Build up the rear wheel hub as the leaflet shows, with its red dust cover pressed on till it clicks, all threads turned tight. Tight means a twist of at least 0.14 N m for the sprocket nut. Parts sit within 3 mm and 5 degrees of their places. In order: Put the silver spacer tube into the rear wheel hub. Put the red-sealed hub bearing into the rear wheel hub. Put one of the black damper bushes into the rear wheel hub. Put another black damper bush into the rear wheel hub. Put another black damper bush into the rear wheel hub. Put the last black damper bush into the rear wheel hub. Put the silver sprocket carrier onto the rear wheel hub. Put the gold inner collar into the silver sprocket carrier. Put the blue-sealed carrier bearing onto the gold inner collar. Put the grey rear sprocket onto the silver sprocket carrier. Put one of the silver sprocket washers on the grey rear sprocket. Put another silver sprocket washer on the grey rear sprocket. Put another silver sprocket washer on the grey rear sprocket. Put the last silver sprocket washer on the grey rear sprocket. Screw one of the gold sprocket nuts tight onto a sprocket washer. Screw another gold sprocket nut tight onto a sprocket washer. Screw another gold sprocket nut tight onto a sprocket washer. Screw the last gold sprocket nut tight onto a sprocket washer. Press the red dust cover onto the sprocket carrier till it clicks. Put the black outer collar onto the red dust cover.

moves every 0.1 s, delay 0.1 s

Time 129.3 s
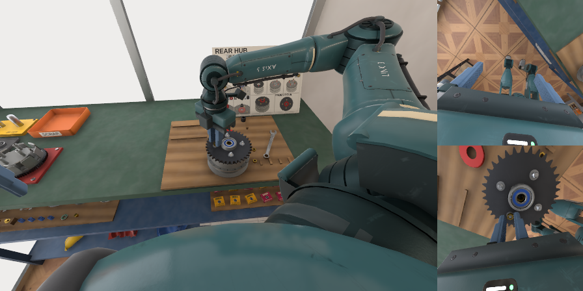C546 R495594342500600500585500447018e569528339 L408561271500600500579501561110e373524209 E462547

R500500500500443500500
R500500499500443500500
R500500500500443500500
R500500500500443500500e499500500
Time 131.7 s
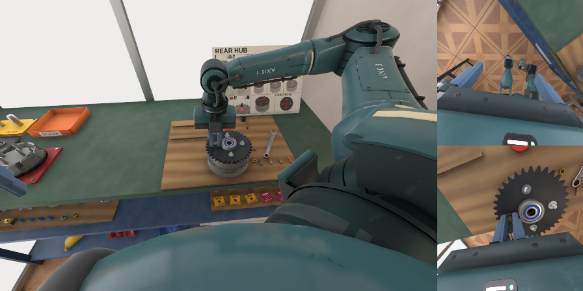C547 R495596341500600500598500482012e569528340 L408561271500600500579501561110e373524209 E462547

R500500500500555500500
R500500500500555500500e499499500
R500500500500555500500
R500500500500555500500
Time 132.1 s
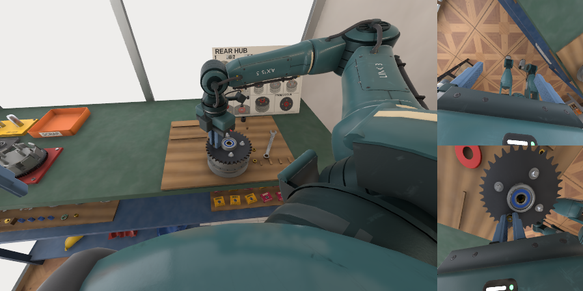C546 R495597341500600500555500417012e569528340 L408561271500600500579501561110e373524209 E462547

R500500500500556500500e499499500
R500500500500555500500
R500500500500555500500
R500500500500555500500e499498500
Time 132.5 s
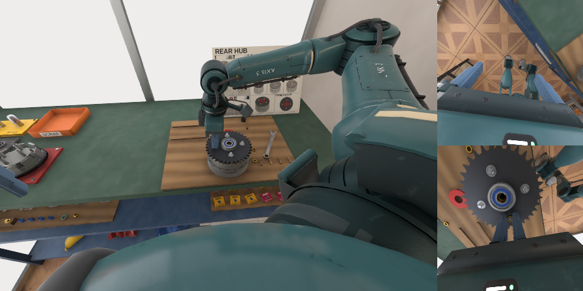C547 R495597341500600500479500402012e569528340 L408561271500600500579501561110e373524209 E462547

R500500500500556500500
R500500500500556500500
R500500500500555500500e501496499
R500500500500555500500
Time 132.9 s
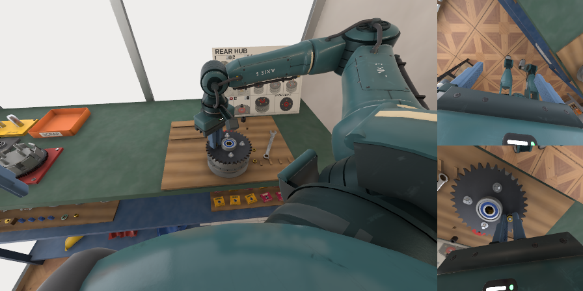C546 R495597341500600500414500449012e569527339 L408561271500600499579501561110e373524209 E462547

R500500500500555500500
R500500500500556500500
R500500500500556500500e499498500
R500500500500555500500
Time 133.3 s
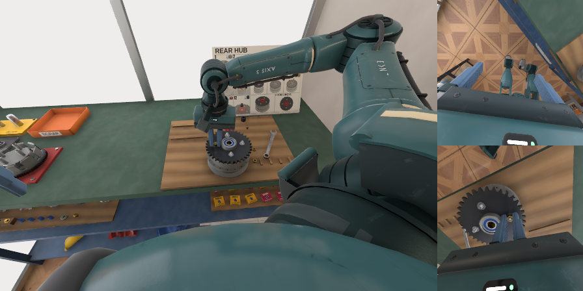C547 R495596341500600500404500527012e569526339 L408560271500600500579501561110e373524209 E462547

R500500500500555500500
R500500500500552500500
R500500500500534500500e499498500
hold
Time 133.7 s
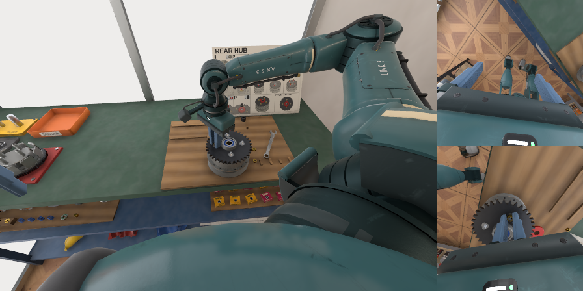C547 R495597341500600500441500581012e569526339 L408561271500600500579501561110e373524209 E462547

R500500500500502500500
hold
R500500500500500500510
R500500500500500500506
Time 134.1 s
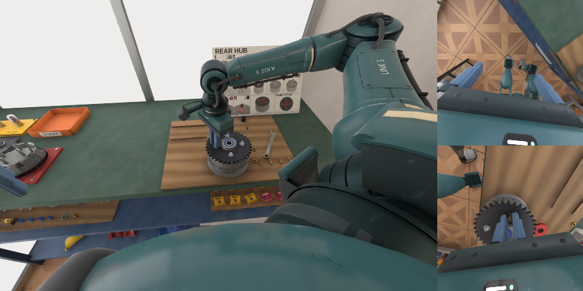C547 R495597341500600500443500582018e568526339 L408561271500600500579501561110e373524209 E462547

R500499500500499500500
R500496500500492500500
R500492500500482500500
R500494500500466500500
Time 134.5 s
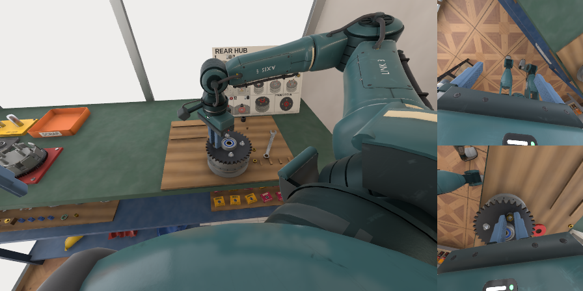C547 R495595341500600500433500574018e569526339 L408561271500600500579501561110e373524209 E462547

R500498500500452500500e499500500
R500500500500445500500
R500500500500443500500
R500500500500444500500e500501500
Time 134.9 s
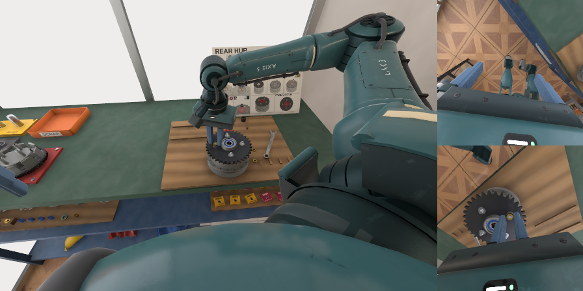C546 R495595341500600500400500509018e569527339 L408561271500600500579501561110e373524209 E462547

R500500500500444500500
R500500500500444500500
R500500500500443500500e500500500
R500500500500442500500
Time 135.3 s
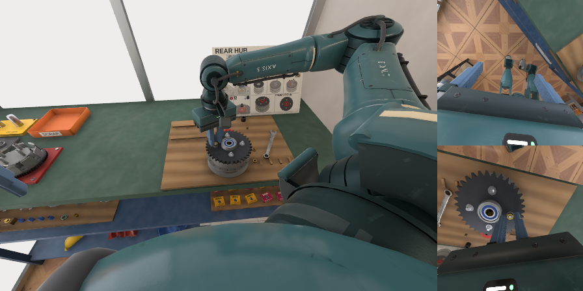C547 R495594341500600500425500433018e569527339 L408561271500600500579501561110e373524209 E462547

R500500500500443500500
R500500500500443500500
R500500500500443500500e499500500
R500500500500443500500
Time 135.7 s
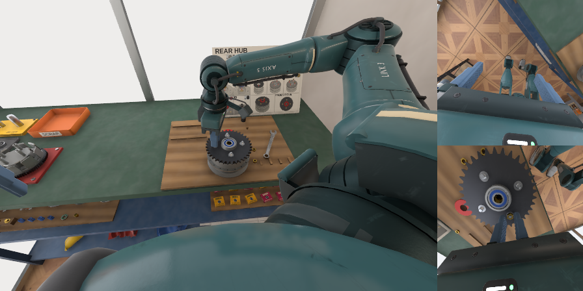C547 R495594341500600500499500400018e569527339 L408561271500600500579501561110e373524209 E462547

R500500500500443500500
R500500500500443500500e500500500
R500500500500443500500
R500500500500443500500
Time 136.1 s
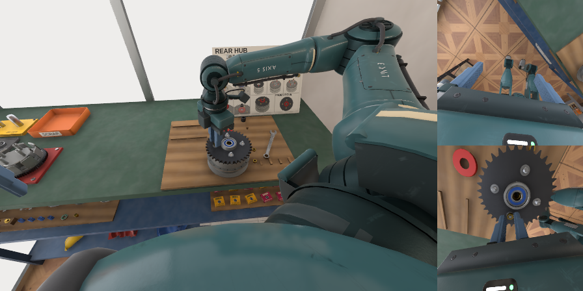C547 R495594341500600500573500432018e569528339 L408561271500600500579501561110e373524209 E462547

R500500500500444500500
R500500500500444500500e499500500
R500500500500443500500
R500500500500443500500
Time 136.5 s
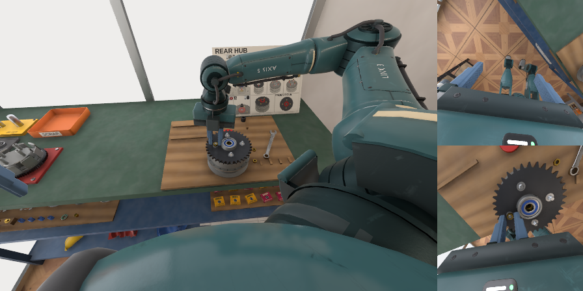C547 R495594341500600500600500507018e569528339 L408561271500600500579501561110e373524209 E462547

R500500500500443500500e499500500
R500500500500444500500
R500501500500446500500
R500504500500459500500
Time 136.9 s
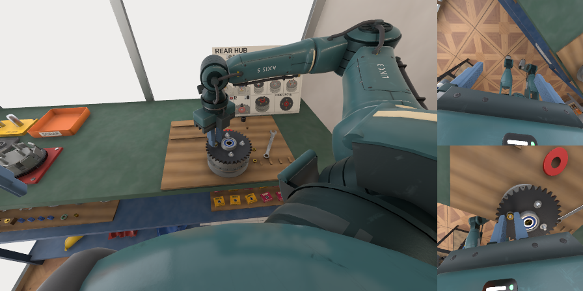C546 R495594341500600500564500577018e570529339 L408561271500600500579501561110e373524209 E462547

R500507500500473500500
R500506500500487500500
hold
hold
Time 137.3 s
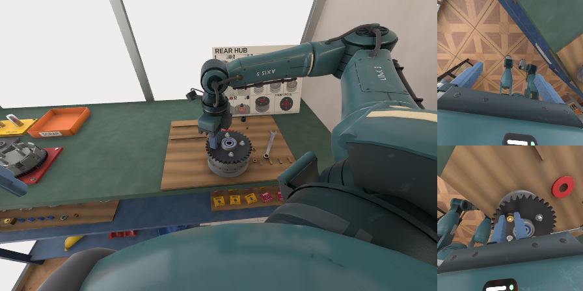C547 R495596341500600500542500591018e569530340 L408561271500600500579501561110e373524209 E462547

R500500500500500500482
hold
hold
hold
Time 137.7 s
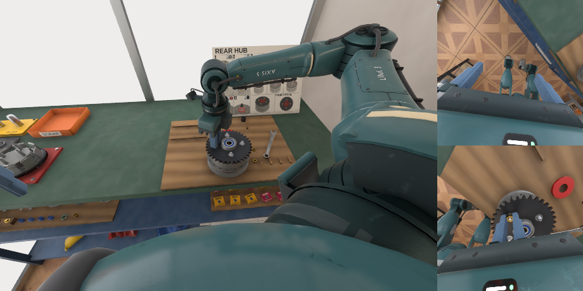C547 R495596341500600500542500591012e569530340 L408561271500600500579501561110e373524209 E462547

R500500500500504500500
R500500500500523500500e498497500
R500500500500543500500
R500500500500553500500
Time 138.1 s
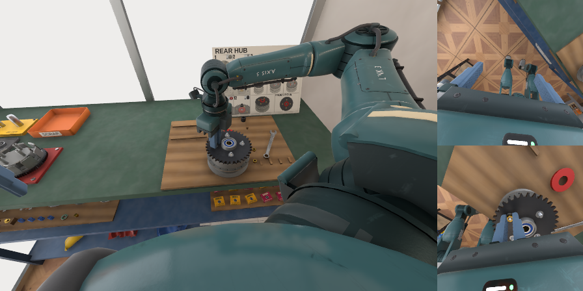C546 R495597341500600500568500573012e569530340 L408561271500600500579501561110e373524209 E462547

R500500500500555500500e498499500
R500500500500556500500
R500500500500556500500
R500500500500555500500e500498500
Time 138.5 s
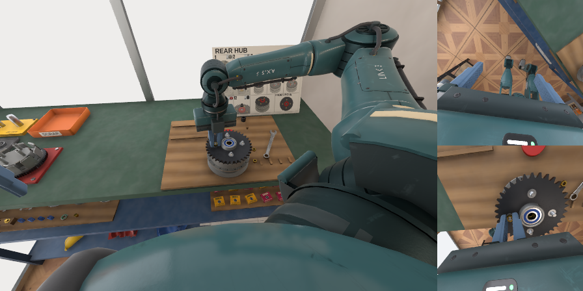C547 R495596341500600500600500502012e569529340 L408561271500600500579501561110e373524209 E462547

R500500500500556500500
R500500500500555500500
R500500500500555500500e499499500
R500500500500555500500
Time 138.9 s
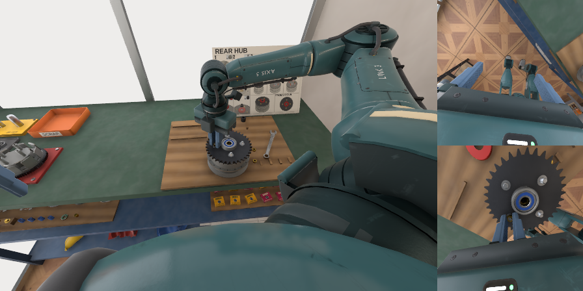C547 R495597341500600500571500429012e569529340 L408561271500600500579501561110e373524209 E462547

R500500500500556500500
R500500500500555500500e499498500
R500500500500555500500
R500500500500556500500
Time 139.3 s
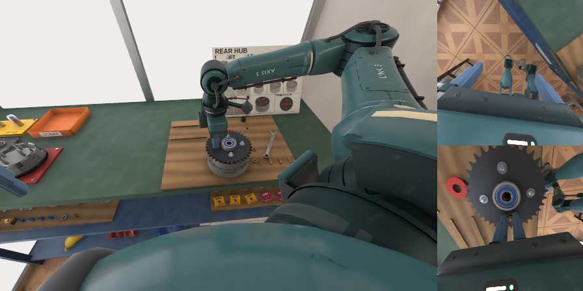C546 R495597341500600500498500400012e569529340 L408561271500600500579501561110e373524209 E462547

R500500500500555500500e499499500
R500500500500556500500
R500500500500556500500e498498500
R500500500500556500500
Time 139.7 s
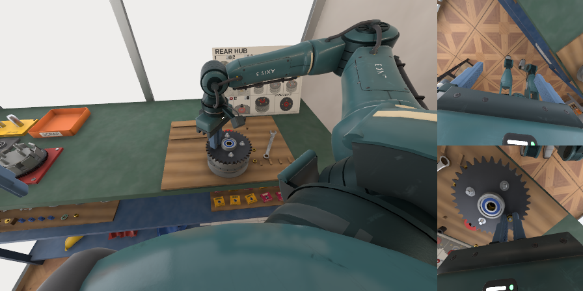C546 R495597341500600500427500432012e569528340 L408561271500600500579501561110e373524209 E462547

R500500500500556500500
R500500500500556500500e500496499
R500500500500555500500
R500500500500555500500
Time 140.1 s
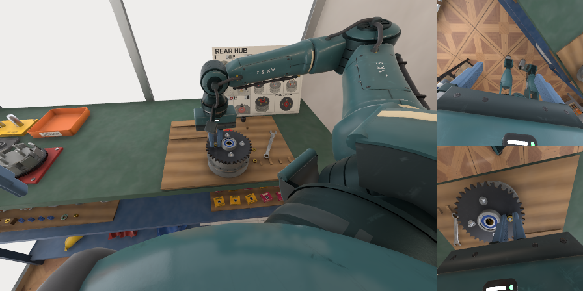C546 R495596341500600500400500507012e569527339 L408560271500600499579501561110e373524209 E462547

R500500500500555500500
R500500500500555500500
R500500500500552500500e499497500
R500500500500533500500
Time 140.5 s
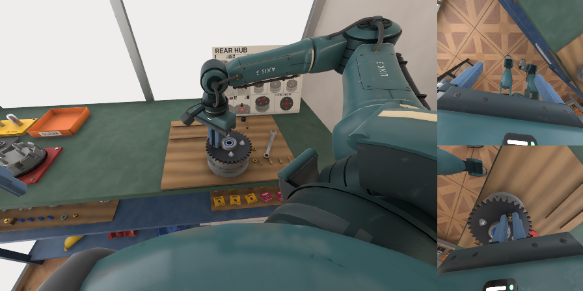C547 R495597341500600500434500575012e569527339 L408560271500600500579501561110e373524209 E462547

R500500500500513500500
hold
hold
R500500500500500500510
R500500500500500500506
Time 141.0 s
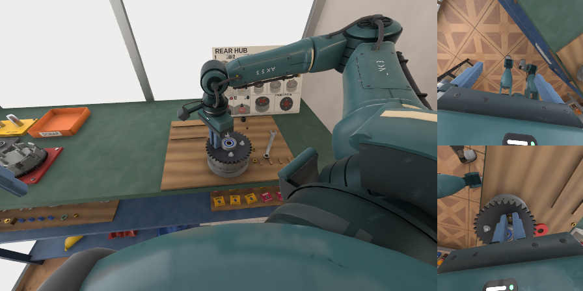C547 R495597341500600500443500582012e569527339 L408561271500600500579501561110e373524209 E462547

hold
hold
R500499500500498500500
R500495500500492500500
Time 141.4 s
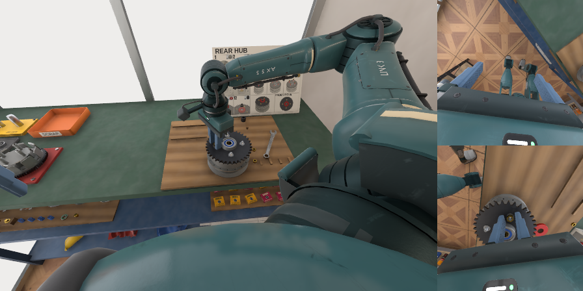C547 R495597341500600500443500582022e569527339 L408561271500600500579501561110e373524209 E462547

R500492500500483500500
R500494500500467500500
R500497500500452500500
R500500500500445500500e500500500
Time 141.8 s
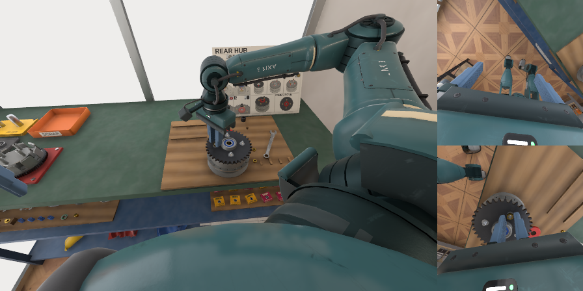C546 R495594341500600500418500557018e569527339 L408561271500600500579501561110e373524209 E462547

R500500500500443500500
R500500500500443500500
R500500500500443500500e500500500
R500500500500444500500
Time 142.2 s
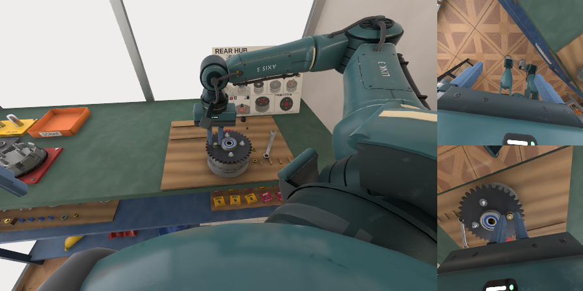C546 R495594341500600500402500478018e569527339 L408561271500600500579501561110e373524209 E462547

R500500500500443500500
R500501500500443500500
R500500500500444500500e500500500
R500500500500443500500
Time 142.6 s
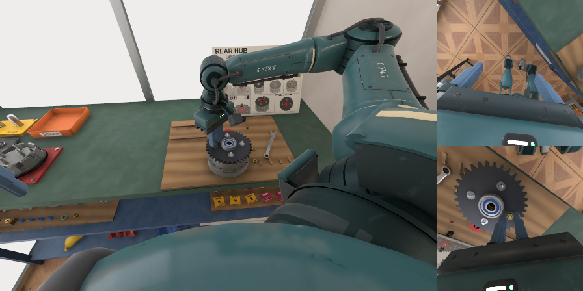C547 R495594341500600500449500414018e569528339 L408561271500600500579501561110e373524209 E462547

R500500500500442500500
R500500500500443500500e501500500
R500500500500444500500
R500499500500443500500
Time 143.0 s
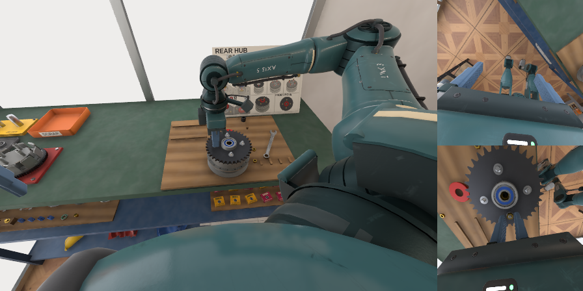C547 R495594341500600500530500404018e569528339 L408561271500600500579501561110e373524209 E462547

R500500500500443500500
R500500500500444500500e499499500
R500500500500443500500
R500500500500443500500
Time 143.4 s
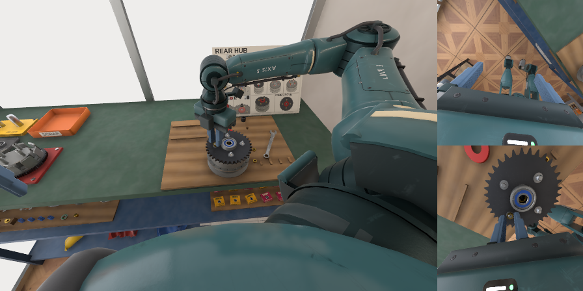C547 R495594341500600500590500457018e569528339 L408561271500600500579501561110e373524209 E462547

R500500500500443500500
R500500500500443500500e499500500
R500500500500444500500
R500500500500444500500
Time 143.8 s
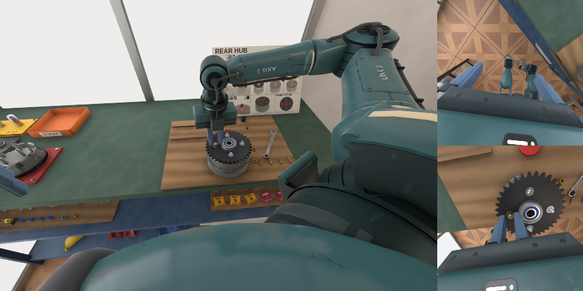C547 R495594341500600500593500537018e569529339 L408561271500600500579501561110e373524209 E462547

R500501500500445500500e500500500
R500505500500458500500
R500508500500474500500
R500507500500487500500
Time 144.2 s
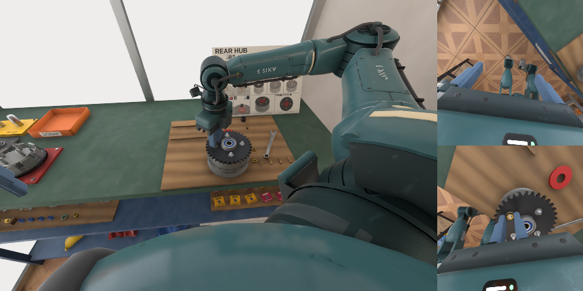C546 R495596341500600500549500587018e569530340 L408561271500600500579501561110e373524209 E462547

hold
hold
R500500500500501500482
hold
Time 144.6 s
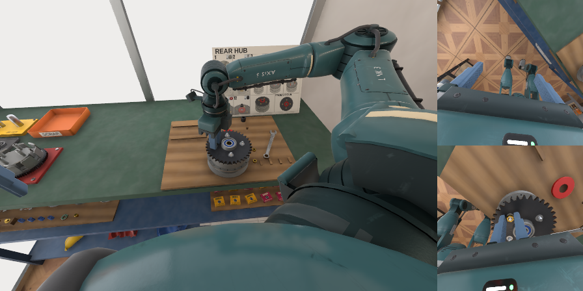C546 R495597341500600500542500591018e569530340 L408561271500600500579501561110e373524209 E462547

hold
hold
R500500500500503500500
R500500500500522500500
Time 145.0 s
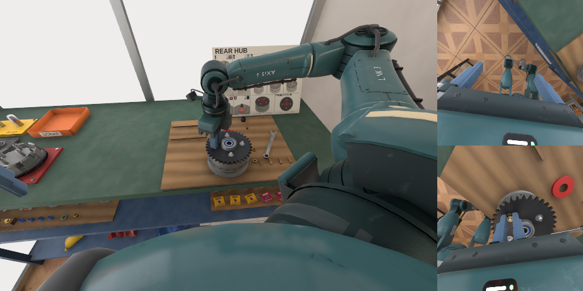C547 R495597341500600500543500590012e569530340 L408561271500600500579501561110e373524209 E462547

R500500500500543500500
R500500500500554500500e498498500
R500500500499555500500
R500500500499555500500
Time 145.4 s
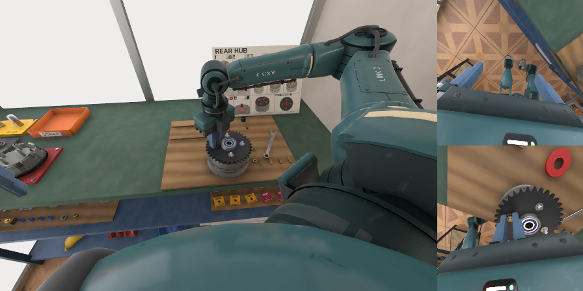C547 R495597341500600501587500550012e569530340 L408561271500600500579501561110e373524209 E462547

R500500500500556500500e499498500
R500500500500555500500
R500500500500556500500
R500500500500556500500
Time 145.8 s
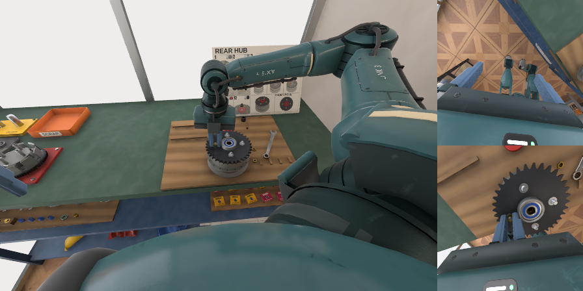C546 R495597342500600500596500472012e569530340 L408561271500600500579501561110e373524209 E462547

R500500500500555500500e499497500
R500500500500555500500
R500500500500556500500
R500500500500556500500
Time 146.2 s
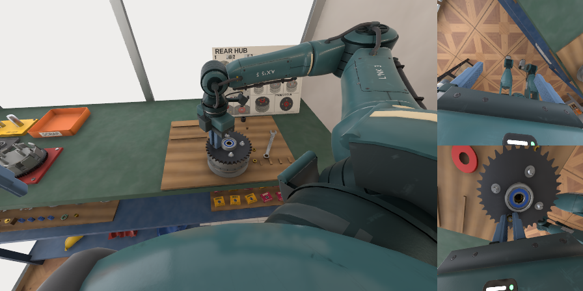C546 R495597341500600500546500411012e569530340 L408561271500600500579501561110e373524209 E462547

R500500500500555500500e498498500
R500500500500555500500
R500500500500555500500
R500500500500556500500e499499500
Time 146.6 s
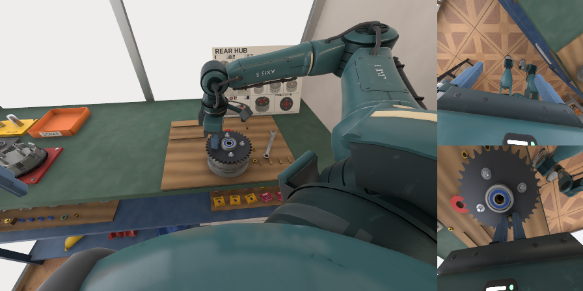C546 R495597341500600500468500405012e569529340 L408561271500600500579501561110e373524209 E462547

R500500500500555500500
R500500500500555500500
R500500500500556500500e499499500
R500500500500556500500
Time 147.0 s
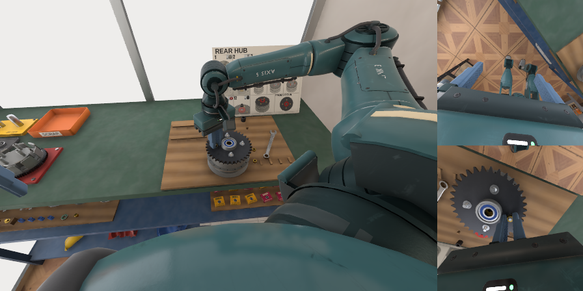C547 R495597341500600500410500457012e569529340 L408561271500600500579501561110e373524209 E462547

R500500501500555500500e499498500
R500500501500555500500
R500500501500555500500
R500500500500556500500e501496499
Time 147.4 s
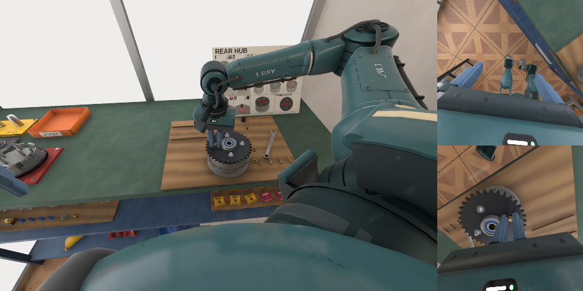C546 R495597341500600500406500535012e569529340 L408561271500600500579501561110e373524209 E462547

R500500500500552500500
R500500500500534500500
hold
hold
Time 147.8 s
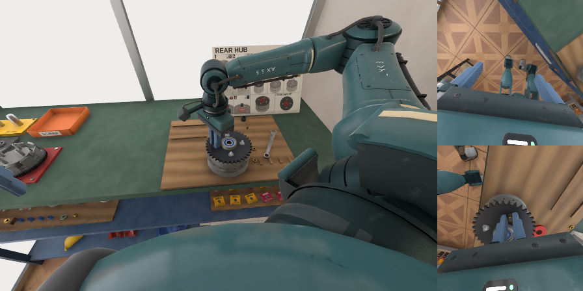C547 R495597341500600500443500582012e569527339 L408560271500600500579501561110e373524209 E462547

R500500500500500500500
hold
R500500500500500500510
R500500500500500500506
hold
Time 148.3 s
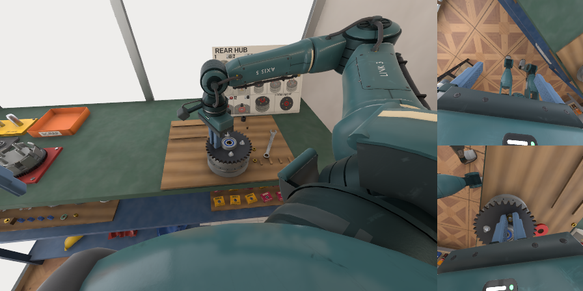C547 R495597341500600500443500582018e569527339 L408560271500600500579501561110e373524209 E462547

hold
R500499500500498500500
R500495500500492500500
R500491500500483500500
R500493500500467500500
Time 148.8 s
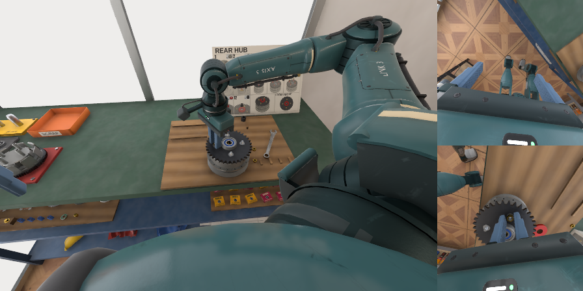C547 R495595341500600500437500577018e569527339 L408560271500600500579501561110e373524209 E462547

R500497500500452500500
R500500500500444500500e501498500
R500500500500443500500
R500499500500443500500
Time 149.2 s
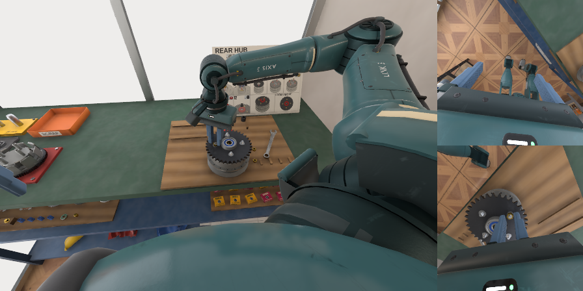C547 R495594341500600500402500519018e569527339 L408560271500600500579501561110e373524209 E462547

R500500500500444500500
R500500500500443500500
R500501500500444500500e500500500
R500500500500443500500
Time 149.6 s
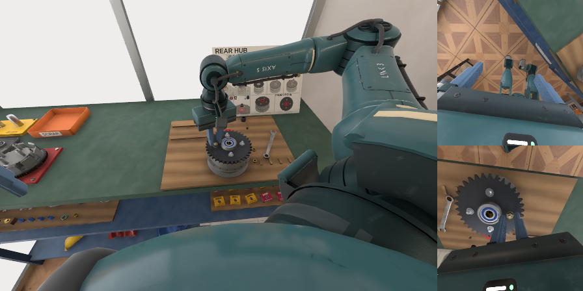C547 R495594341500600500419500441018e569528339 L408561271500600500579501561110e373524209 E462547

R500499500500443500500
R500500500500443500500e501500500
R500500500500443501500
R500500500500443500500
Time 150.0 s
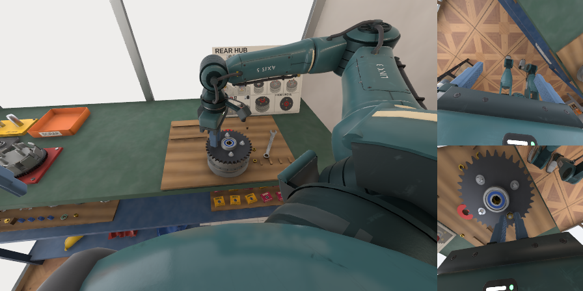C547 R495594341500600500489500401018e569528339 L408560271500600500579501561110e373524209 E462547

R500500500500444500500
R500500500500443500500e499500500
R500500500500443500500
R500500500500443500500
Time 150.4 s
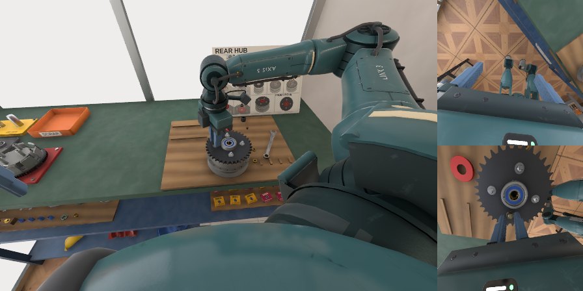C547 R495594341500600500566500425018e569529339 L408561271500600500579501561110e373524209 E462547

R500501500500444500500e500500500
R500500500500442500500
R500499500500443500500
R500500500500443500500
